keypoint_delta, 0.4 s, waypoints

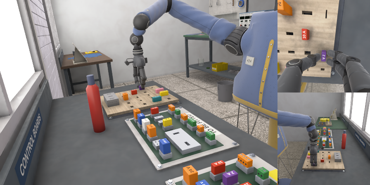R -21 338 1239, 0 100 0, -31 0 95, 17, tips 0 -20 176, 15 20 178, -15 19 178. Base. Camera 1330, -3 30 95, 99 11 0

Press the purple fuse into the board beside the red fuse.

R500500500495500516505500483t500503500i500494500m500494500 B500500500
